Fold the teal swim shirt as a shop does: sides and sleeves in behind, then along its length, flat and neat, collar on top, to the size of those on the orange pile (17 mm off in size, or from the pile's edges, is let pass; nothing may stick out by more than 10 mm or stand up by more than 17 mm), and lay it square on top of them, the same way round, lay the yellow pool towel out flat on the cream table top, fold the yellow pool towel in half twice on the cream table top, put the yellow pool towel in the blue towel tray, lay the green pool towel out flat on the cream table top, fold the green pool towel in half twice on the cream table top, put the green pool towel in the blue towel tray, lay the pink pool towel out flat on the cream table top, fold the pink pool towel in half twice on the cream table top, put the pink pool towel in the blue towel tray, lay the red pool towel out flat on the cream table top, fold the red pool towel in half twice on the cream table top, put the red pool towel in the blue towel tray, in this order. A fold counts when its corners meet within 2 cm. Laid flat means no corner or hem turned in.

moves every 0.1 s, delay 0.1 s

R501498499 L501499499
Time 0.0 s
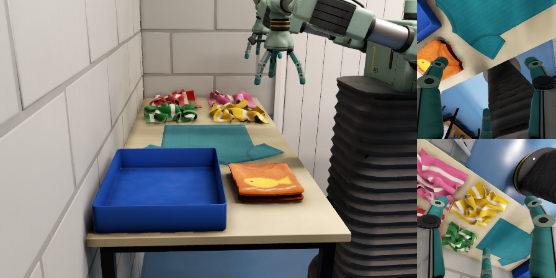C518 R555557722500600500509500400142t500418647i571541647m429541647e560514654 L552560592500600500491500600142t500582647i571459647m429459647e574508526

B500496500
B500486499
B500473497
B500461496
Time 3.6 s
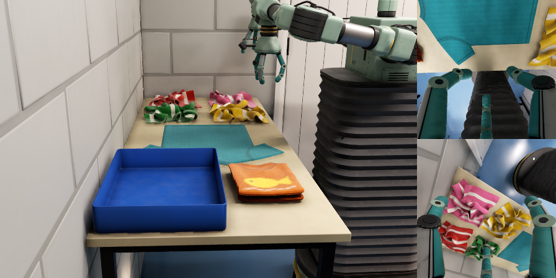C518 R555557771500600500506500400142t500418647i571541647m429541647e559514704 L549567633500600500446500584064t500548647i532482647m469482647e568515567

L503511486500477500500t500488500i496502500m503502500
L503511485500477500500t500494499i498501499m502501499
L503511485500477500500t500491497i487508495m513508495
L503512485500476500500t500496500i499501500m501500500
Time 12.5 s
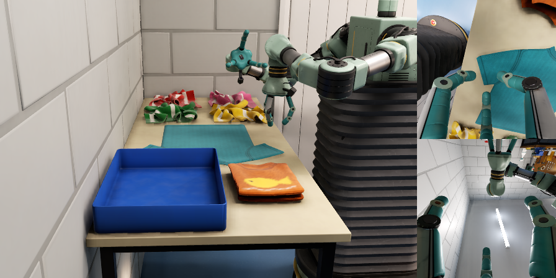C518 R535552661516479404584451524142t500418647i571541647m429541647e586584747 L553596600500600500439500420045t500530647i526485647m474485646e583550537

R522549470547486495500e470468484
R516548480547491496500e472467485
R510546490547495497500e474467485
R504543499546499498500e476468485
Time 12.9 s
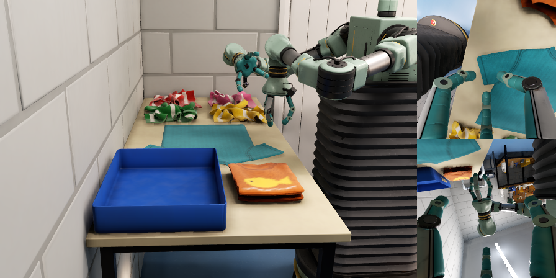C518 R543569649534525409576436511142t500418647i571541647m429541647e577574743 L553596600500600500439500420045t500530647i526485647m474485646e583550538

R499539506544503499500e479470486
R495534511542506501500e481469487
R491529516540508502500e483469488
R488523519537510504500e484470488
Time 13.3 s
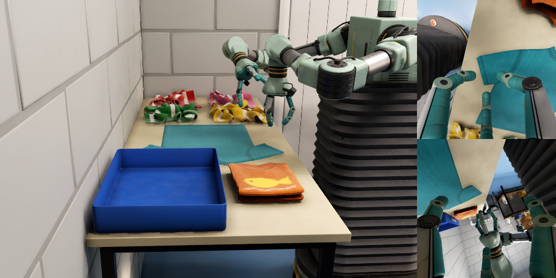C518 R543584650534564431574437478142t500418647i571541647m429541647e571565739 L553597600500600500439500420045t500530647i526485647m474485646e583550538

R485518521535512505500e486472488
R484513522532513506500e488474489
R483509523529514507500e489474490
R483505523526514508500e491477491
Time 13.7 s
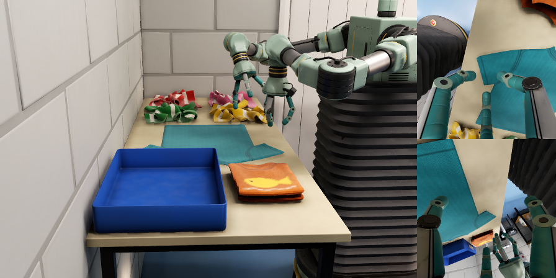C518 R538591657525587458572454448142t500418647i571541647m429541647e566556736 L553597600500600500439500420045t500530647i526485647m474485646e583550538

R483502522523513508500e492479491
R484499520521513508500e493481491
R486498518518512508500
R487497516515511508500
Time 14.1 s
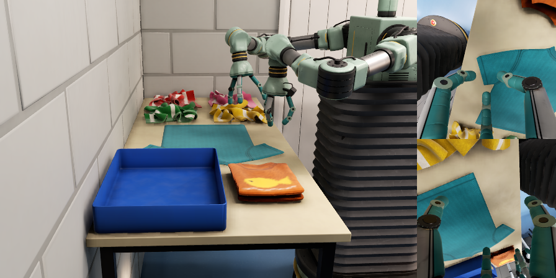C518 R532593665513597480565477428142t500418647i571541647m429541647e564549734 L553596600500600500439500420045t500530647i526485647m474485646e583550538

R489496514513509507500
R491496512510508506500
R493496510508506505500
R495496508506505504500
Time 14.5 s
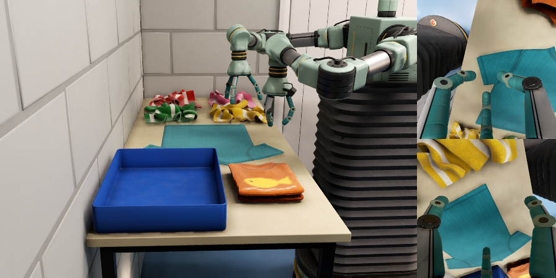C518 R528593670504600494558493419142t500418647i571541647m429541647e563544732 L553597600500600500439500420045t500530647i526485647m474485646e583550537

hold
hold
hold
hold
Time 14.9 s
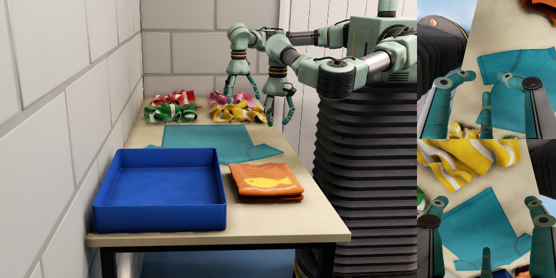C518 R526592672500600500554499416142t500418647i571541647m429541647e562543732 L553596600500600500439500420045t500530647i526485647m474485646e583550537

hold
hold
R502498501
hold
hold
R502498501
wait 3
R501501500t500508500i493496500m507496500 L501500500
R501503500t500512500i490494500m510494500 L501501500
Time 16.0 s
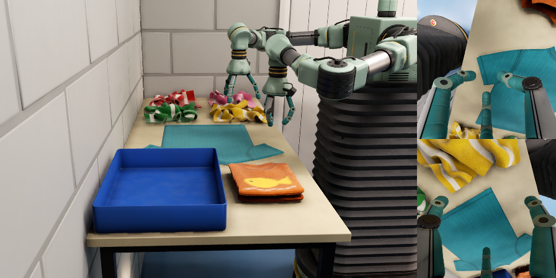C518 R527592672500600500554500416142t500418647i571541647m429541647e562542733 L553596600500600500439500420045t500530647i526485647m474485646e583550537

R501505500t500511500i490494500m510494500 L501503500
R501506500t500509499i491495499m509495499 L501504500
R501507500t500506500i491495500m509495500 L501505500
R502508501t500505500i490495500m510495500 L501506501
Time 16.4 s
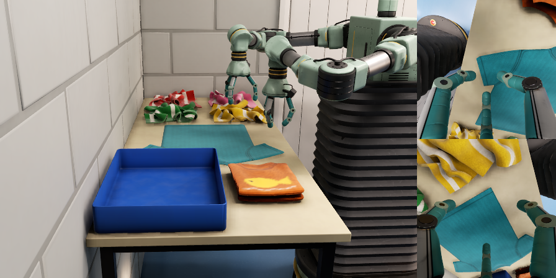C518 R526594672500600500554500416118t500432647i558533647m442533647e563543732 L553598599500600500439500420045t500530647i526485647m474485646e583550537

R502509501t500505500i490494500m510494500 L501506501
R501510501t500507500i490494500m510494500 L501507501
R501511500t500508500i490494500m510494500 L501507500
R501511500t500508500i490494500m510494500 L502508500
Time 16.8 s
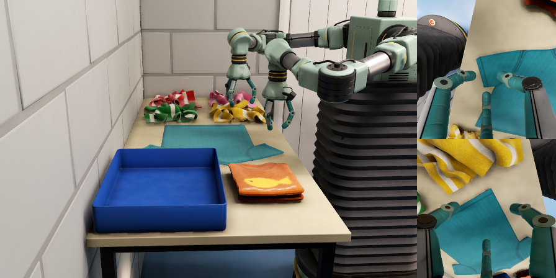C518 R527597672500600500554499416096t500439647i546527647m454527647e563545733 L553600600500600500439500420045t500530647i526485647m474485646e583552538

R501511500501500501500t500508500i490494500m510494500 L502508500
R501511501t500508500i490494500m510494500 L501508500
R501512500t500509500i489494500m511494500 L501509500
R502513500t500511500i490494500m510494500 L501509500
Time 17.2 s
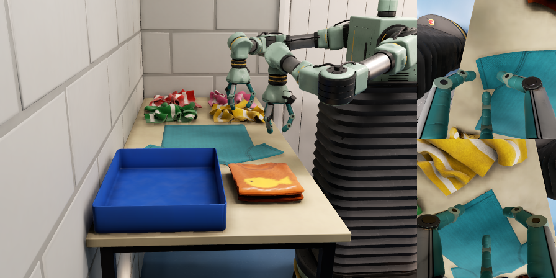C518 R527601673500600500554501416072t500449647i535520647m465520647e563548732 L553603600500600500439500420045t500530647i526485647m474485646e584554537

R502513500t500512500i495497500m505497500 L501509500
R501512501t500512500i496498500m504498500e502514498 L501509500
R501512501t500509500i499499500m501499500e501513496 L501509500
R501512500t500508498i487493496m513493496 L501509500
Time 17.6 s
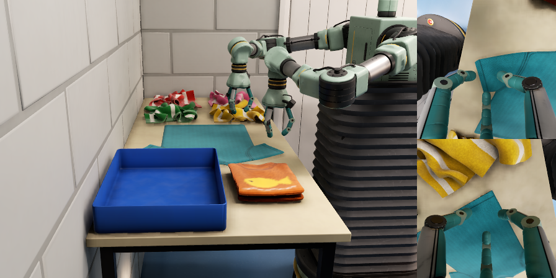C518 R527605672500600501554501416051t500463647i528516647m472516647e564551732 L553606599501600500439500420045t500530647i526485647m474485646e585556538

R501511500t500503500i499500500m501499500 L501509500
R501511500t500508498i490495497m510495497 L501509500
R501511500t500501501i505503502m495503502 L501509500
R501511500 L501509501
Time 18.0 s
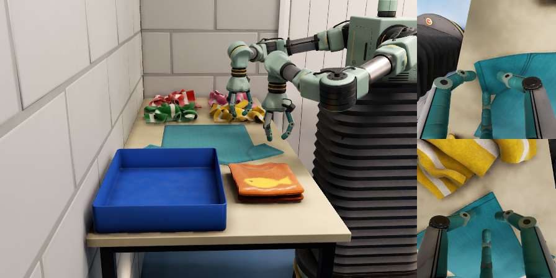C518 R527609672500600501554501416036t500471646i521512645m479512645e564554732 L553610599500600500439500420045t500530647i526485647m474485646e585558538

R501510501t500498501 L501509501
R502510501 L501509501
R502509501 L501508500
R501509500 L502508500
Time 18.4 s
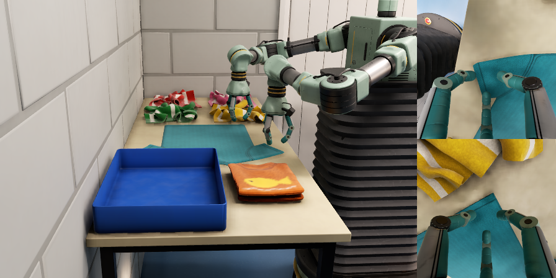C518 R527613673500600501554501416044t500470647i526515647m474515647e565556732 L553613599500600500439500420045t500530647i526485647m474485646e586560538

R501508500 L501507500
R501507500 L501507500
R501507500 L501506500
R501506500 L501506501
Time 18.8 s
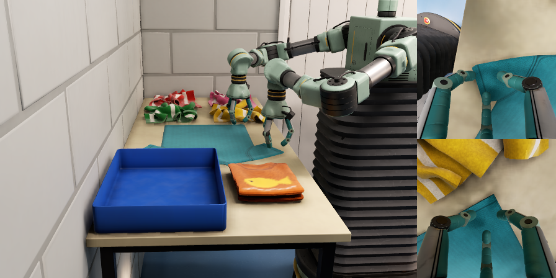C518 R527616673500600501554501416044t500470647i526515647m474515647e565558731 L553616599500600500439500420045t500530647i526485647m474485646e586561538

R501505500 L501505501
R501504500 L501505501
R501504500 L501504500
R501503500 L501503500
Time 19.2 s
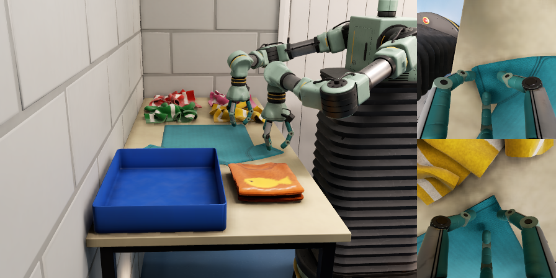C518 R527618672500600501554501416044t500470647i526515647m474515647e566560731 L553618600500600500439500420045t500530647i526485647m474485646e587563538

R501503501 L501502500
R501502501 L501502500
hold
hold
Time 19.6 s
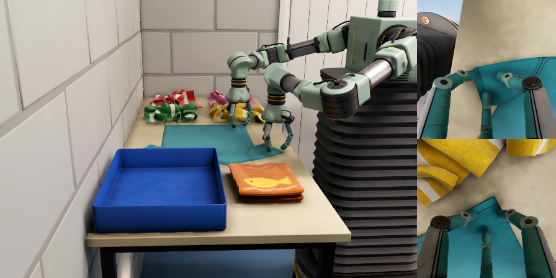C518 R527619672500600501554501416044t500470647i526515647m474515647e566561731 L553619599500600500439500420045t500530647i526485647m474485646e587564538

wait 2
R501499500 L501500500
R501501500 L501501500
R501502500 L501502500
R501503500 L501502501
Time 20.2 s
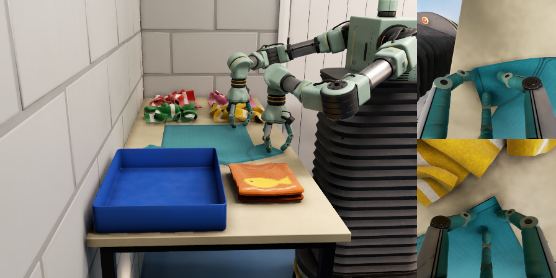C518 R527620673500600501554501416044t500470647i526515647m474515647e566561731 L553620599500600500439500420045t500530647i526485647m474485646e587564538

R501503500 L501503501
R501503500 L501503501
R501503500 L501503500
R501503500 L501503500
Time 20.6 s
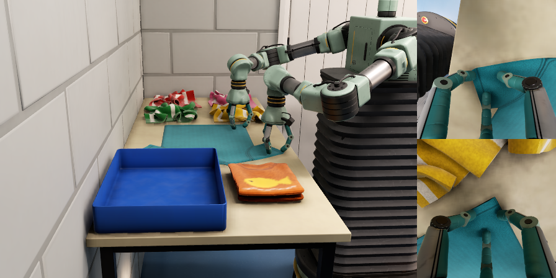C518 R527621672500600501554501416044t500470647i526515647m474515647e566562731 L553621599500600500439500420045t500530647i526485647m474485646e587565538

R501504500m499500500 L501503500
R501503501 L501503500
Ri501500500
R501502501
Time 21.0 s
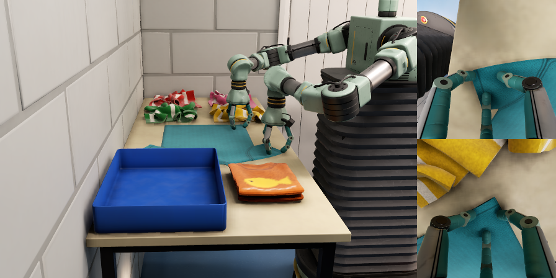C518 R527621672499600500554501416044t500470646i526515647m474515647e566562731 L553622599500600500439500420045t500530647i526485647m474485646e588565538

Ri501500500
Lm500500501
Rm498501500
hold
Lm499500501
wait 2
Rt500504500i496498500m503498500 Lt500495500i496502500m504502500
L501502500
Rt500504500 Lt500495500i496502500
Rt500504500i496498500m503498500 L501501500t500495500i496502500m504502500
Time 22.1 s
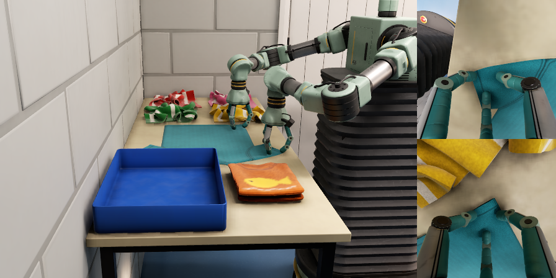C518 R527622672499600501554501416040t500472646i524514646m475514646e566562731 L553622599500600500439500420039t500527647i524486646m476486646e588565538

Rt500504500i496498500 Lt500495500i496502500m504502500
Rt500504500i496498500m503498500 Lt500495500i496502500m504502500
Rt500504500i496498500 L502502500t500495500i496502500m504502500
R502502500t500504501i497498501m503498501 Lt500495500i496502500m503502500
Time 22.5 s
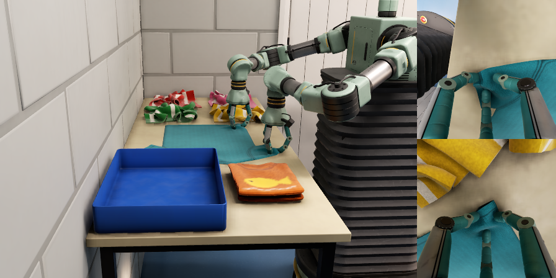C518 R527622672499600501554501416032t500477646i520512646m478513646e566562731 L553622599500600500439500420030t500522646i520488646m480488646e588565538

Rt500504501i497497501m503498501 Lt500495500i496502500m503502500
Rt500504500i496497500m503498500 L502501500t500496500i496502500m503502500
Rt500505500i495497500m504497500 Lt500496500i496502500m503502500
Rt500505500i495497500m505497500 Lt500496500i497502500m504502500
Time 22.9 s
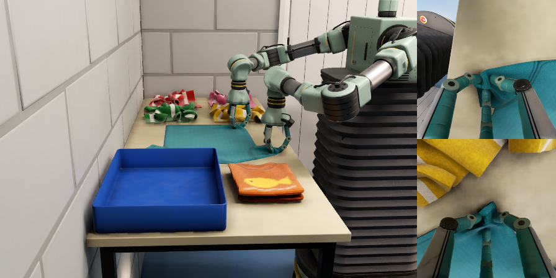C518 R527621672499600501554501416024t500481647i516509647m480511647e566562731 L553622599500600500439500420020t500516646i516491646m482490646e588565538

Rt500504500i496497500 L501502500t500496500i497502500
Rt500505500i501500500m504498500 Lt500496500i497502500m504502500
R501502501t500505500m505497500 Lt500496500i497502500m504502500
Lt500496500i497502500
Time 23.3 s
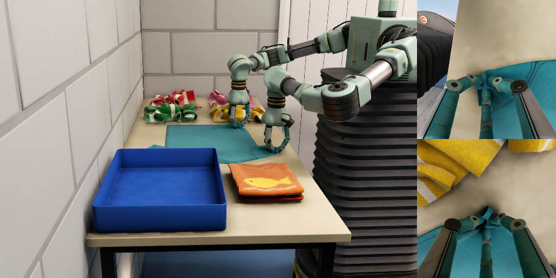C518 R527621672499600500554501416014t500487646i512507647m484509647e566562731 L553622599500600500439500420013t500511646i512493646m485491646e588565538

Rt500504500m504497500 L502501500t500496500i496503500m504502500
Rt500504500m505497500 Lt500495500m504503500
Rt500504500 L502502500t500495500i496503500m504503500
Rt500505500m501499500 Lt500500499i495504500m505503500
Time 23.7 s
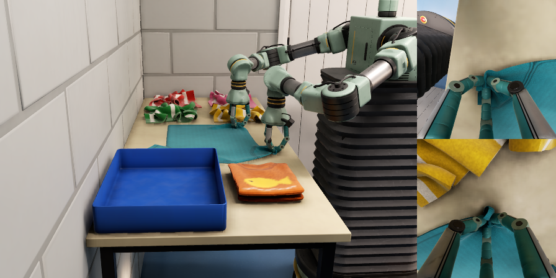C518 R526621672499600500554501416010t500492646i514508647m488508647e566562731 L553621599500600500439500420007t500508647i509494647m488492647e588565538

Rt500505500 L502502500m501501499
Rt500501499i499499499m502498498 Lt500490495i490507494m510506494
R502502501t500513492i483490491m519488489 L501502500t500476487i476515480m525514481
Rt500524482i469482477m532480474 Lt500466477i465521464m536520467
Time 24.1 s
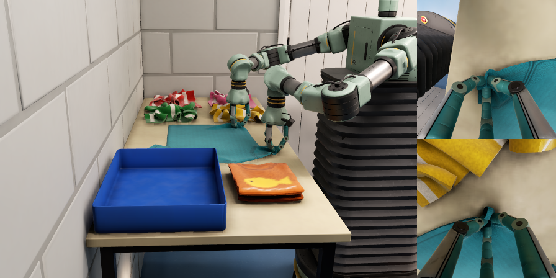C518 R526621672499600500554501416008t500495647i514508647m488509647e566562731 L553621600500600500439500420005t500510647i508495648m489494647e587565538

Rt500532474i463479465m540475461 Lt500465473i462523459m538522462
Li463524460
R502502501m538476462 Lm537523463
Ri465480467
L502502500
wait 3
R502503501
hold
R502502501
hold
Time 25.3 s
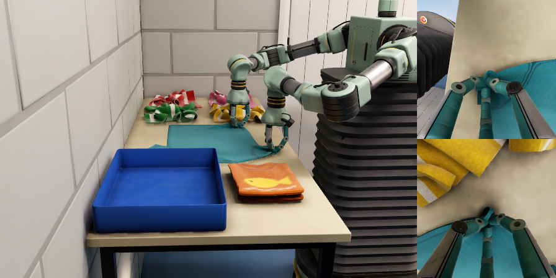C518 R526621672499600500554501416003t500495646i510506645m491508646e566562731 L553621599500600500439500420002t500507647i507493647m491493646e588565538

hold
hold
hold
R502503501
hold
R502502501
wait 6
R503499501 L502499501
R504496502500500499500 L503496502
R507494502 L506494503
R509492502 L508492503
R512492501 L511492502
R514494501 L513493501
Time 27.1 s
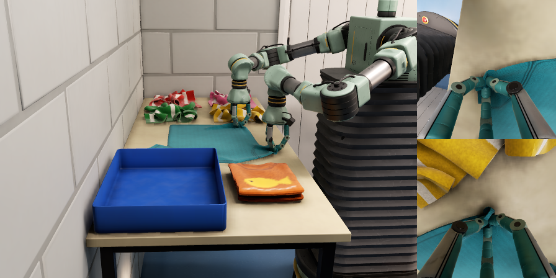C518 R528620673500600500554500416003t500495646i510506645m491508646e566561732 L554620600500600500439500421002t500507647i507493647m491494646e587565538

R516496500 L515496501
R517497500 L517497500
R516498500 L517498499
R514498500 L515498499
